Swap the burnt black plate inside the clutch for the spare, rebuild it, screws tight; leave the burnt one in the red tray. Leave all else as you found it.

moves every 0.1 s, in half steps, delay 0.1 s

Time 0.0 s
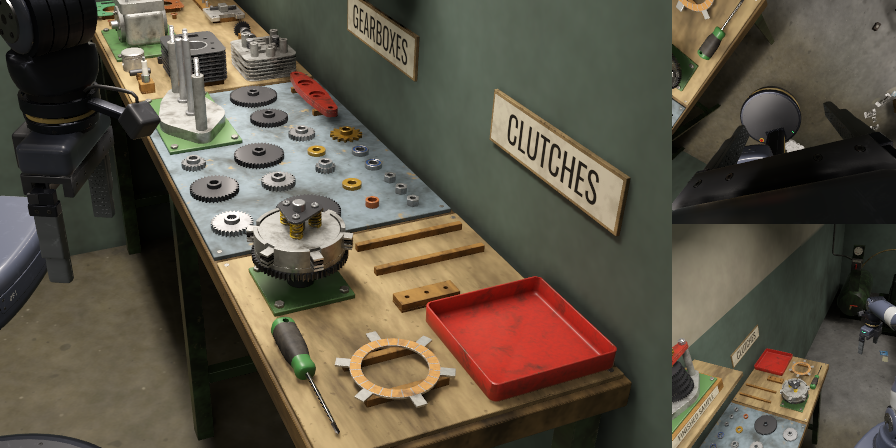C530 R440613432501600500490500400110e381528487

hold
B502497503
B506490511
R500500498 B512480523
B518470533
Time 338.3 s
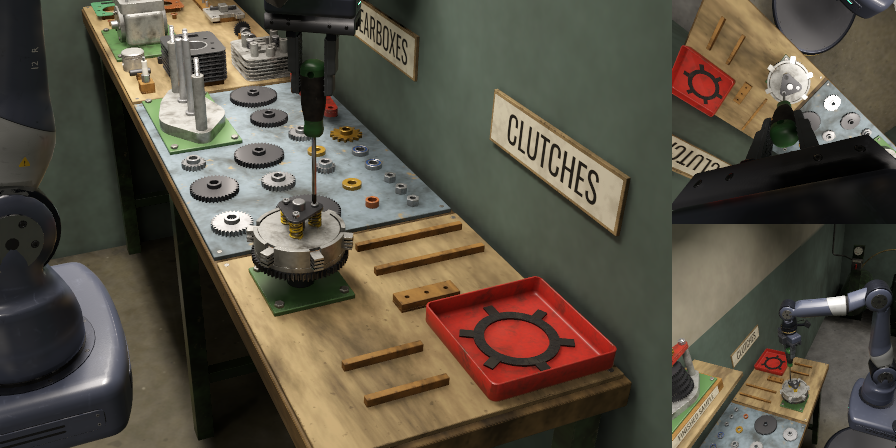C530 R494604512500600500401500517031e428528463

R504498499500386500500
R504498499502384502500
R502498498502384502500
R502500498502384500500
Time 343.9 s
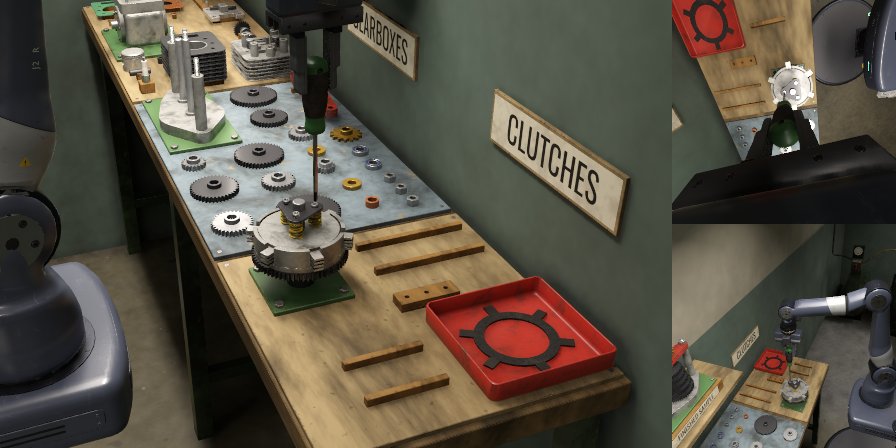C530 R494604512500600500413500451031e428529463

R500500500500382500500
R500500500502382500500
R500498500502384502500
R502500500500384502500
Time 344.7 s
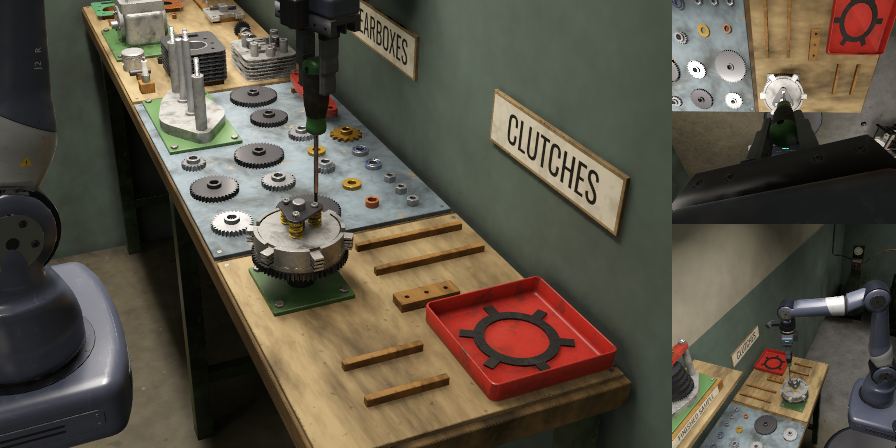C530 R495604513500600500572500431031e429529464

R498500500502382502500
R496498499500384500500
R496498499500384500500
R496498499502384502500
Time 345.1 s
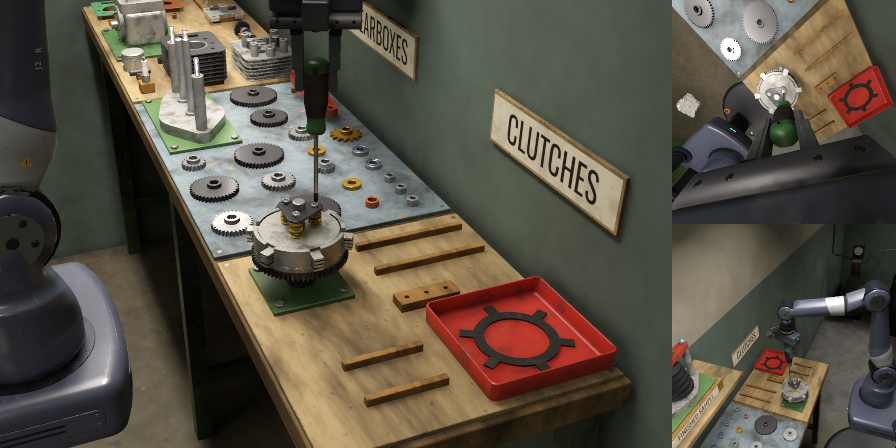C530 R495604513500600500600500501031e429529464

R496500497502384502500
R496500497500384500500
R496498497500382500500
R498498498502390500500
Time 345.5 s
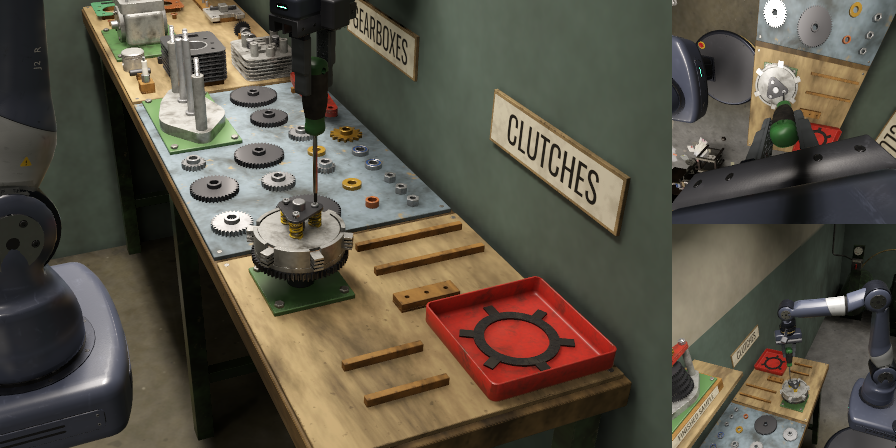C530 R494604513500600500554500584031e428529464

R501506496502432500500
R501512496500484500500
R500508500500546500500
R502504500498594498500
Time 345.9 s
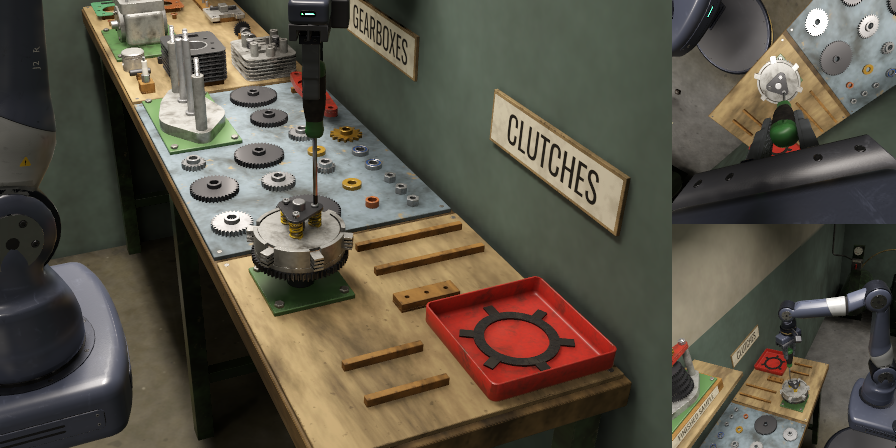C530 R493605513500600500507500600031e428529464

R502502500498614498500
R502502500498618498500
R504502499500620498500
R504502499500622498500
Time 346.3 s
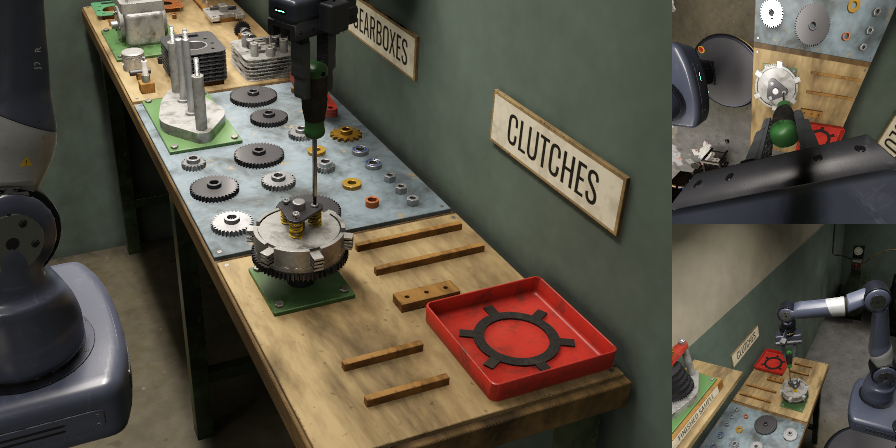C530 R494605514500600500575500566031e429529464

R504502499498622498500
R502502498498620498500
R503502496498620498500
R503502494500620498500
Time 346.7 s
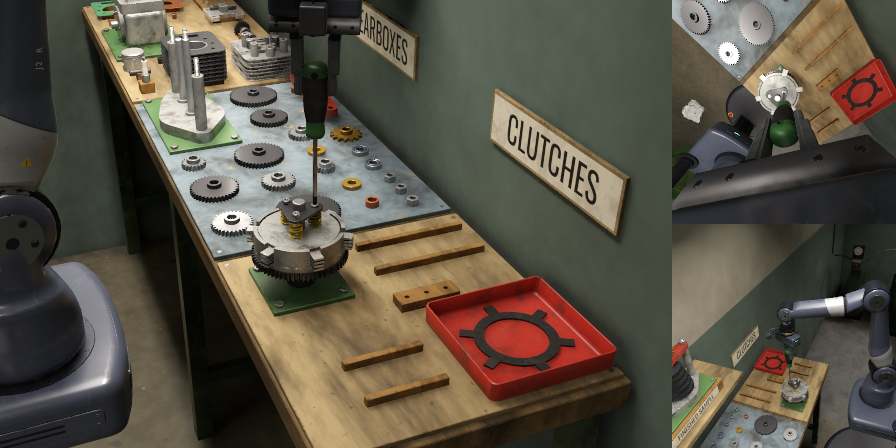C530 R494605514499600500599500483031e429529464

R503502494498620498500
R501502496498620498500
R501502496498622498500
R501502494498622498500
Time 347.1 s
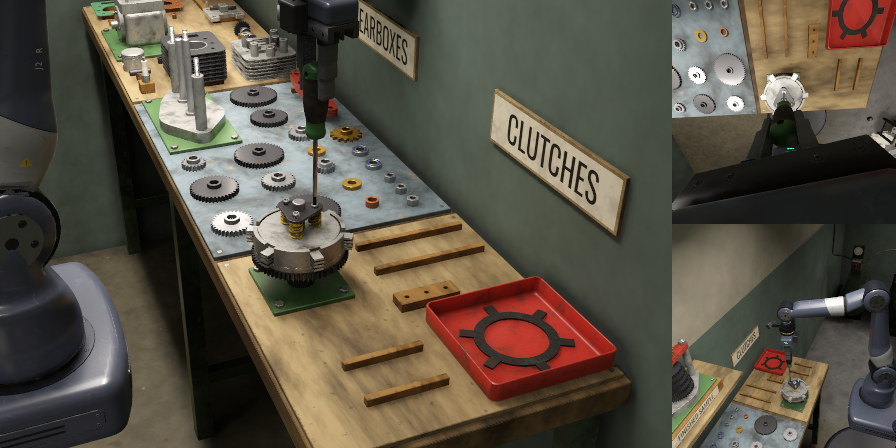C530 R495605513499600500559500419031e429529464

R501502494498622498500
R499502494498618498500
R499502496498590498500
R499502496498562498500
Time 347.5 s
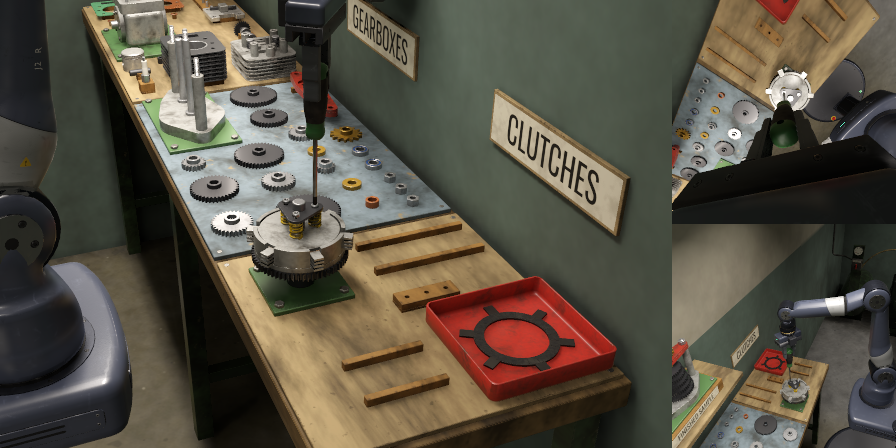C530 R495605513499600500475500403031e429529464

R499502496498548498500
R501502496500544500500
R501502496500542500500
R500502498498544500500
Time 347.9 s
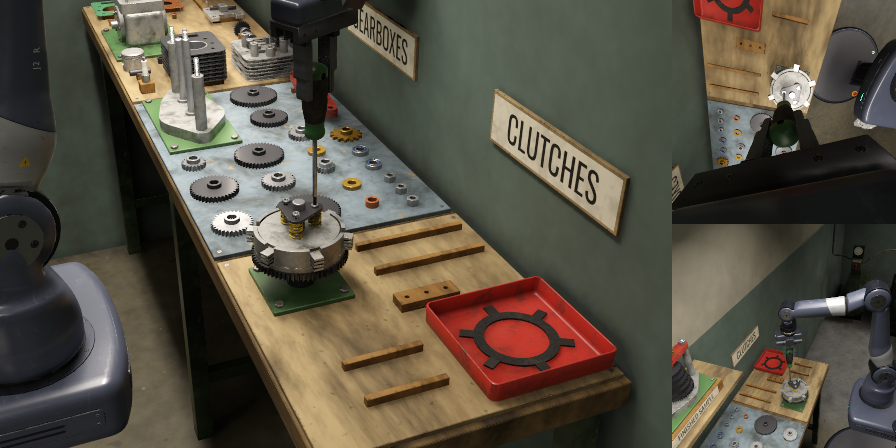C530 R494605512500600500433500425031e429529463

R498502498498544498500
R500498498500494500500
hold
hold
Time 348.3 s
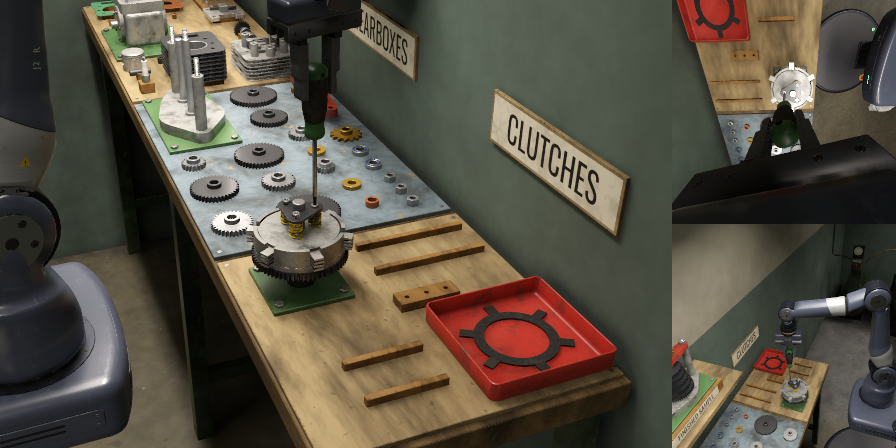C530 R494605512500600500424500435032e429529463

hold
hold
R498492498500494500500
R498484498500480500500
R500482500500442500500
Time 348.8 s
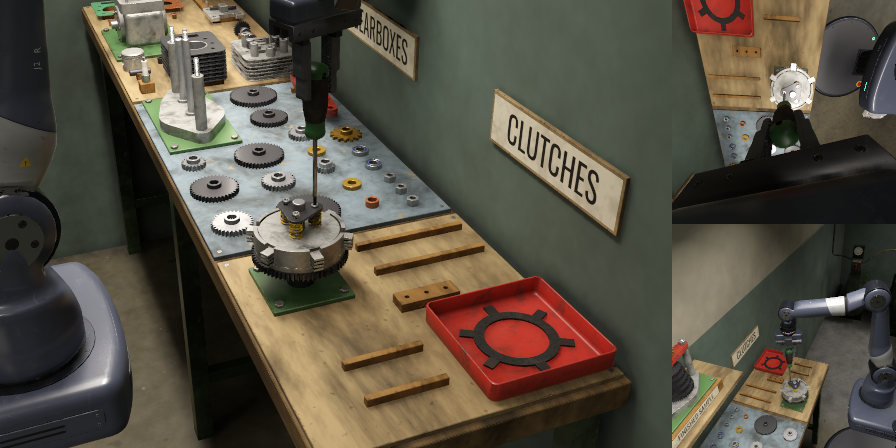C530 R495605512500600500427500432032e429529463

R500486502502404500500
R498490502502388500500
R496490501500384500500
R489492502500384500500
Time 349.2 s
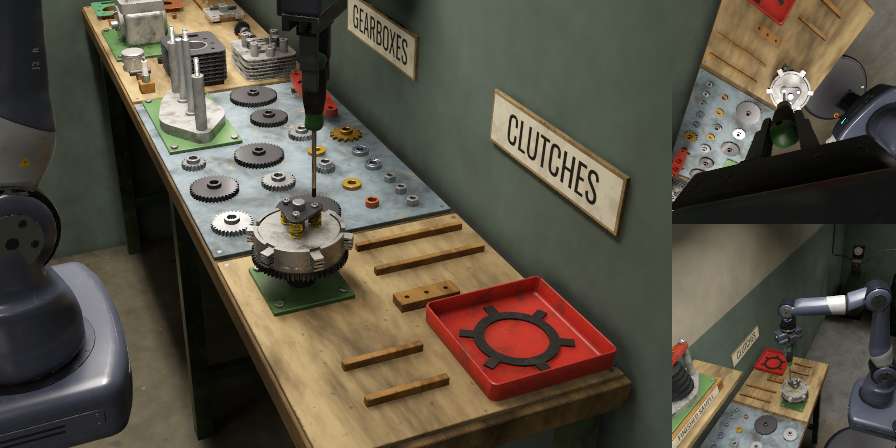C530 R494602513500600501480501402032e428528463

R485494504500384502500
R481496503500384502500
R479498504502384500500
R477498504502384500500
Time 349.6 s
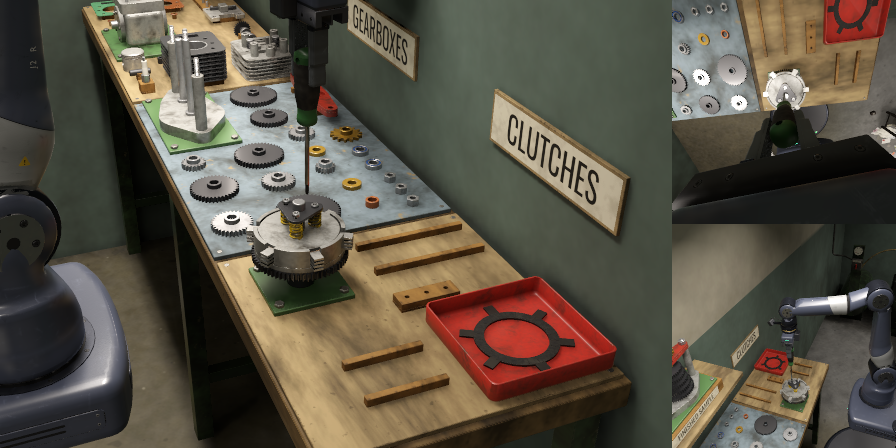C530 R492601514500600500563500422032e426528463

R477498502500386502500
R477498502500386502500
R480500501502386500500
R484500499502384500500
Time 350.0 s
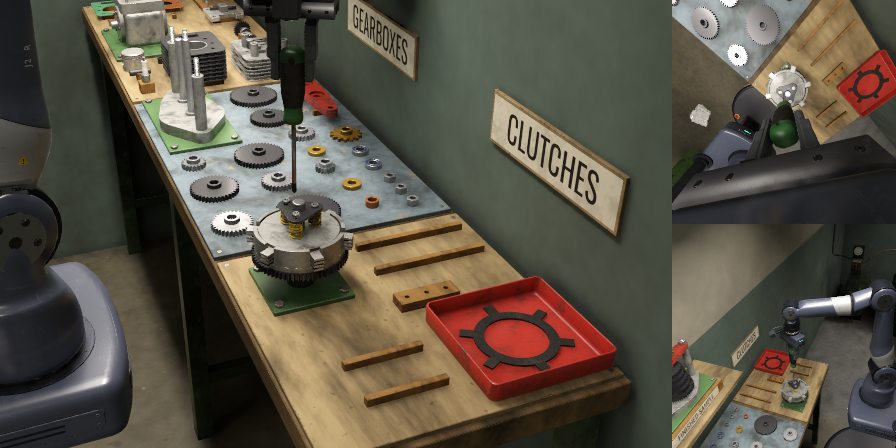C530 R487601515500600500600500498032e424527461

R488500500500384500500
R490504498500384500500
R494506497500384502500
R497506495500384502500
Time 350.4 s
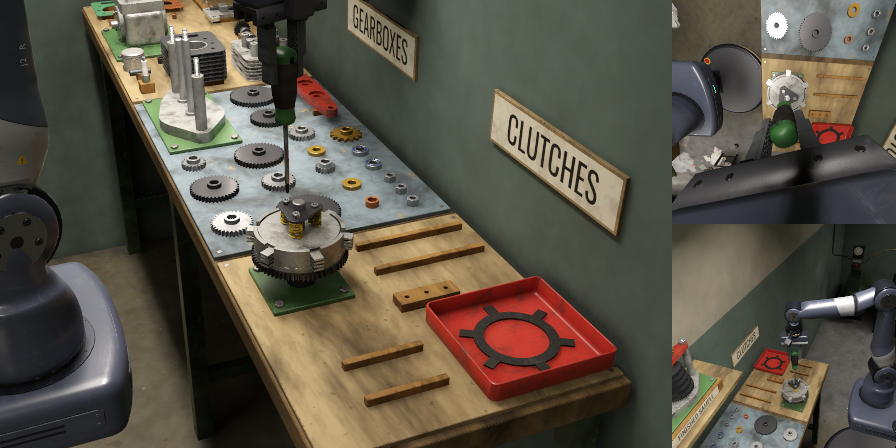C530 R484602515500600500565500576032e422527460

R499506496502394500500
R499504496502432500500
hold
R500498498500496500500
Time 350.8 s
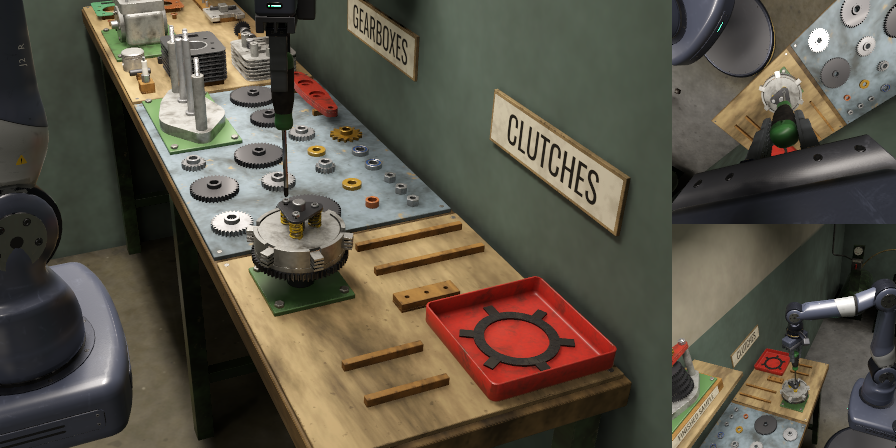C530 R483603514500600500499500600032e422527460

R500498498
hold
R500500498
R500506500500504500500
R500512500500514500500
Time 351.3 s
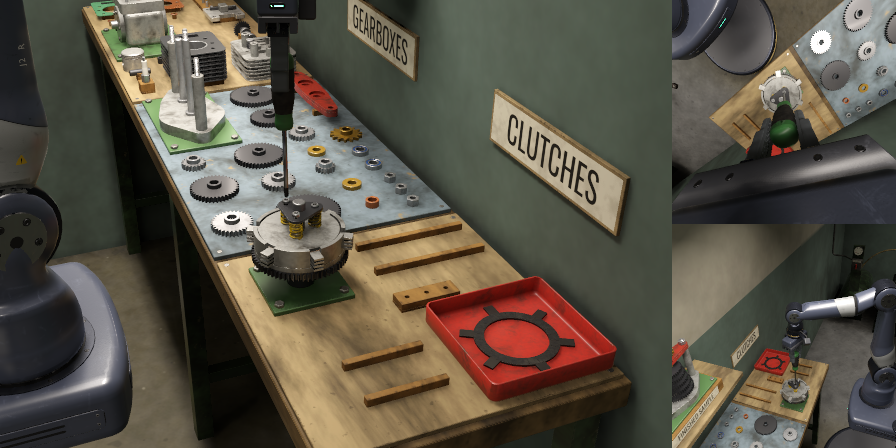C530 R483603514500600500497500600032e422527460

R500510500500554500500
R502504500500594498500
R502504502500614498500
R504504503498618498500
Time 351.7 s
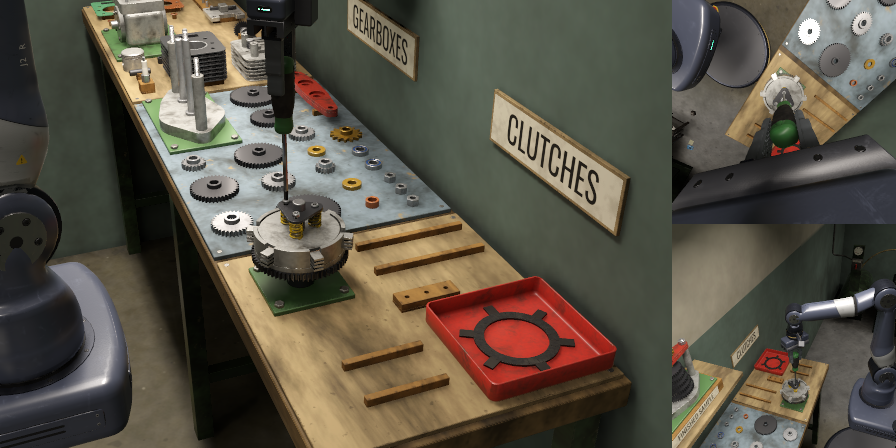C530 R483604514500600500525500597032e422527460

R504504501500618498500
R504504499500618498500
R504504499500620498500
R504502499500618498500
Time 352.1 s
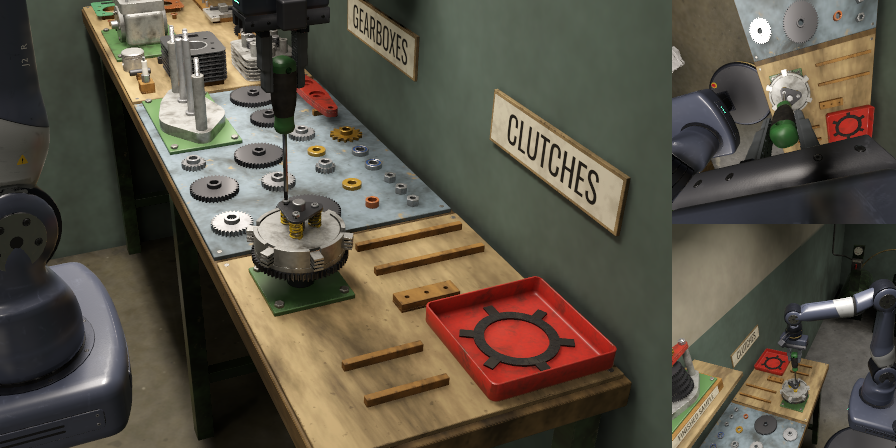C530 R484605515500600500595500532032e423527461

R505502497500618498500
R505502497500618498500
R505502497500618498500
R503502494498620498500
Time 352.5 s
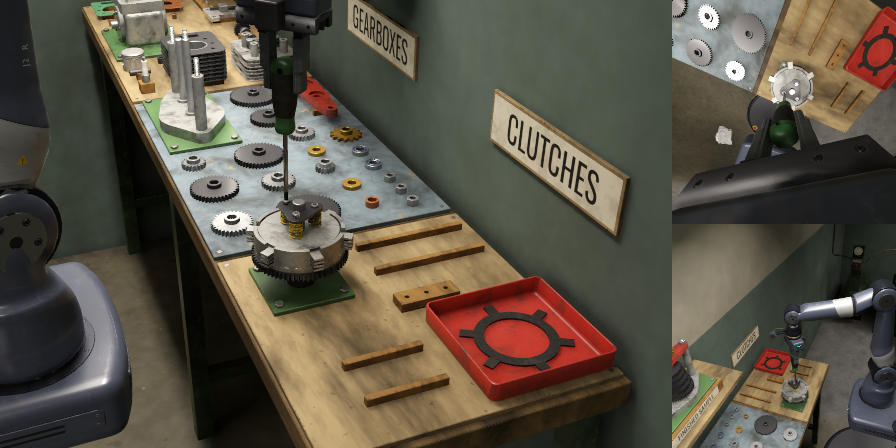C530 R485605515500600500585500447032e423527461

R501502494498620498500
R501502494500618498500
R501502494500618498500
R499502494498620498500
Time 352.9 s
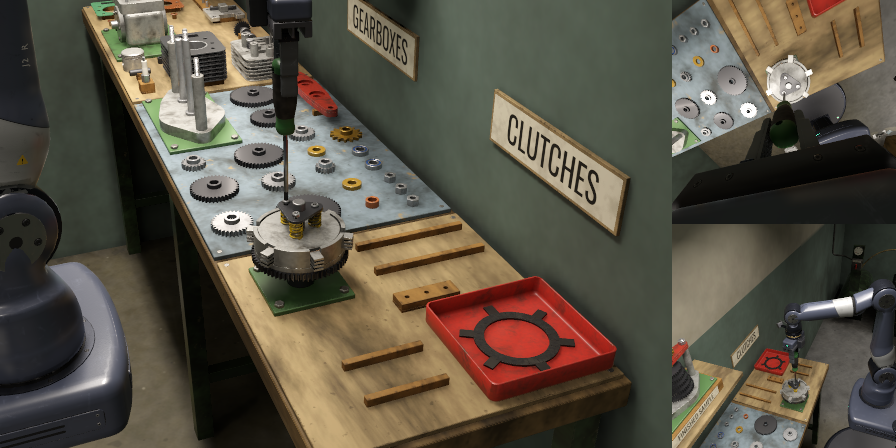C530 R485605514500600500513500401032e423527461

R499502496498620498500
R499502496498618498500
R499502496500618498500
R497502495500618498500
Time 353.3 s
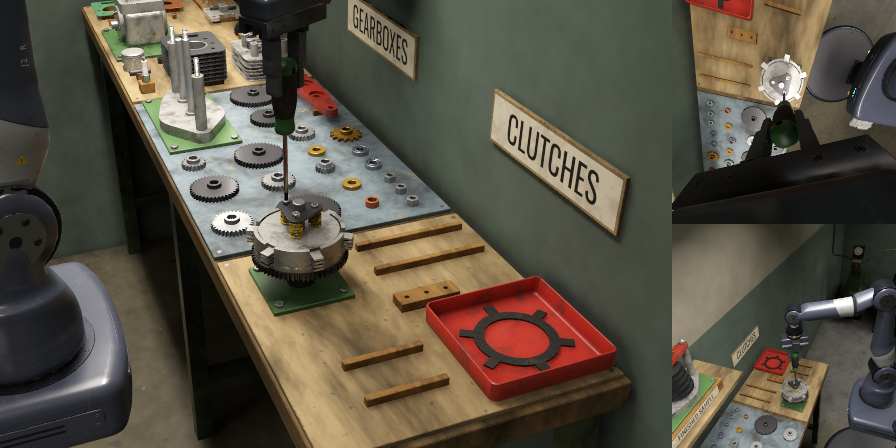C530 R485605514500600500430500428032e423527461

R496502497500618498500
R496502499498608498500
R498494500500562500500
R500488498500506500500
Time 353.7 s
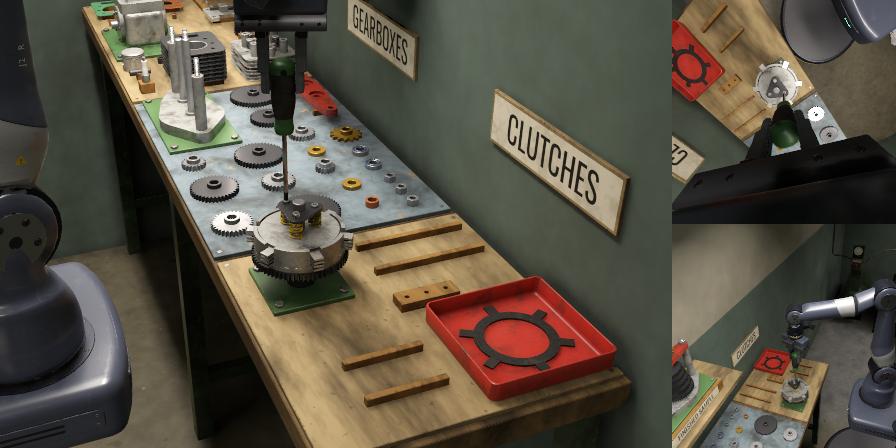C530 R484605513500600500400500505032e422527460

R502488498500448500500
R502494498500406500500
R504498499500386502500
R504498499502384502500
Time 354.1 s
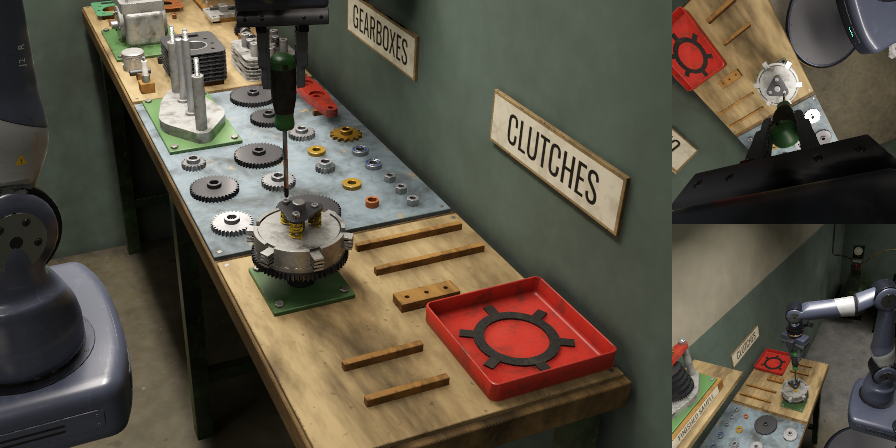C530 R484603513500600500403500475032e422527460

R504500501502384502500
R502498500500384500500
R502498500500384500500
R500498500502384500500
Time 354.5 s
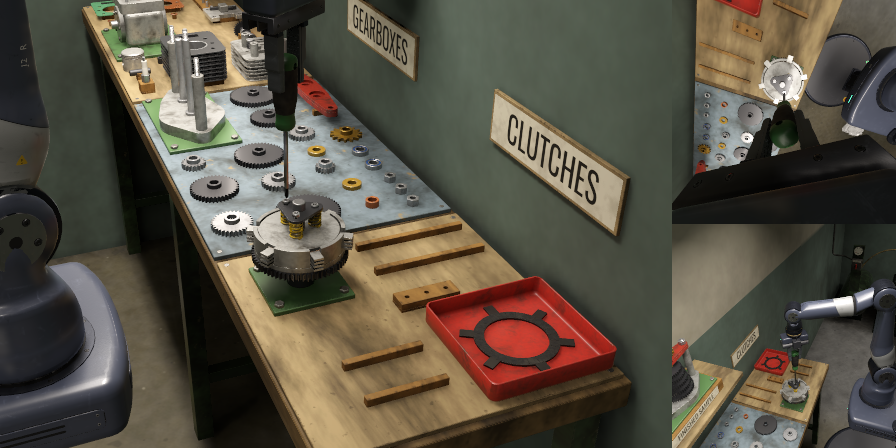C530 R485603514500600500457500410032e423527460

R500500502502382502500
R500500502500382502500
R500500502500382500500
R498500502500384500500
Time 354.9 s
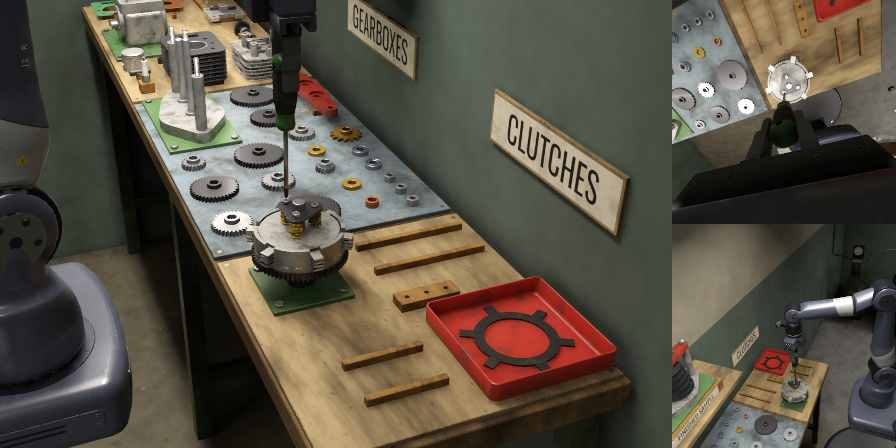C530 R485603514500600500543500410032e423527461

R498498502500384500500
R498498502500384502500
R496498499502384502500
R496500499502384502500
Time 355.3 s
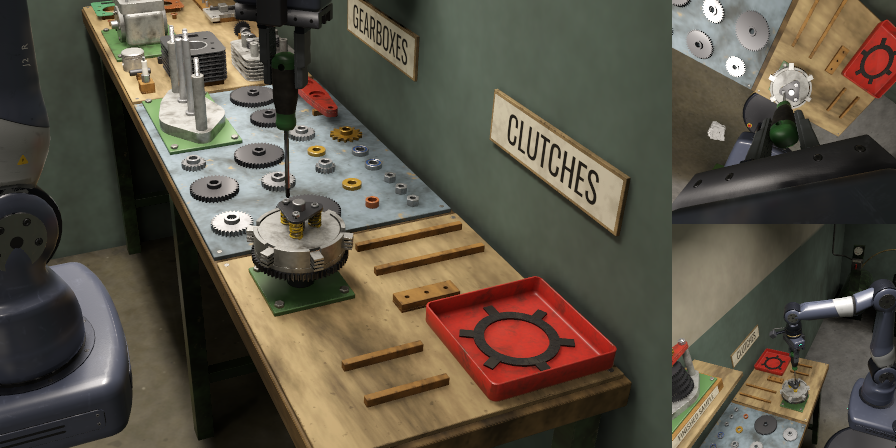C530 R485603515500600500597500475032e423527461

R496500497500384500500
R496500497500382500500
R496498497502384500500
R497498495502382500500
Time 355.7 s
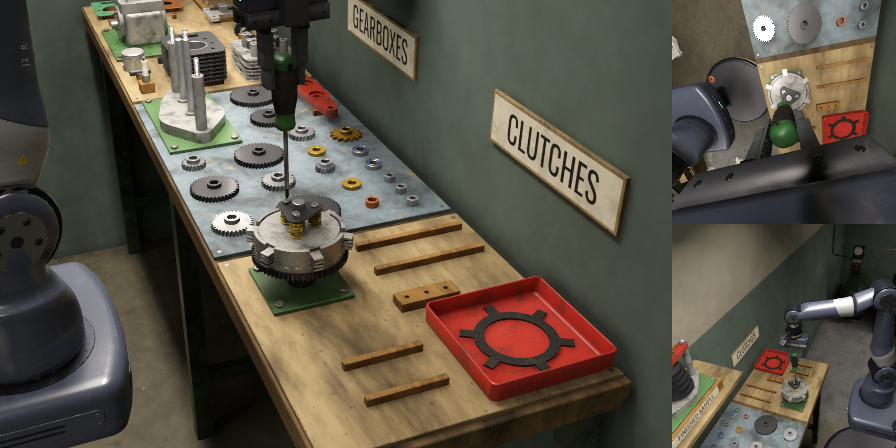C530 R484603515500600500581500559032e422527461

R497498495500382500500
R499498496500392500500
R499500496500434502500
R499500496500478500500
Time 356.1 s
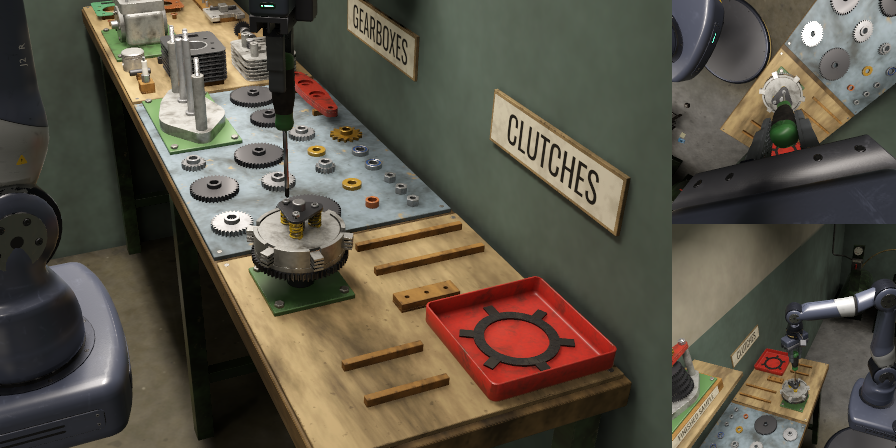C530 R483603515500600500508500600032e422527460

R500498498500496500500
hold
hold
R498506500500502500500
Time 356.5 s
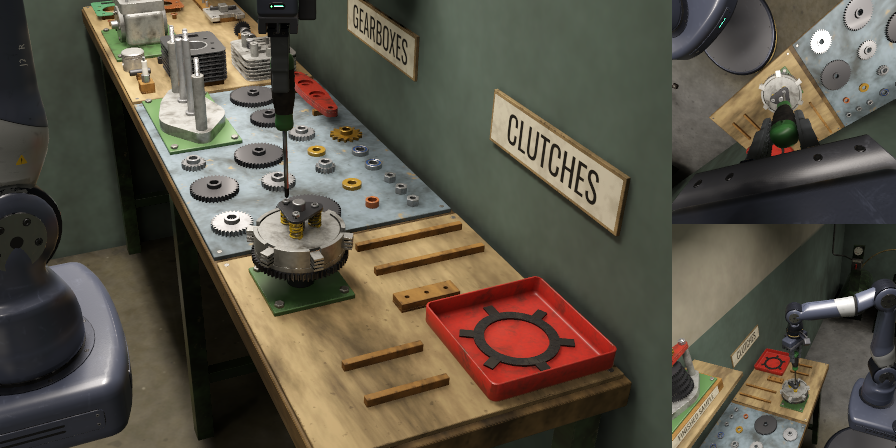C530 R483603514500600500498500600032e422527460

R498512500500514500500
R500510500500554500500
R502502500500594498500
R504502501500614498500
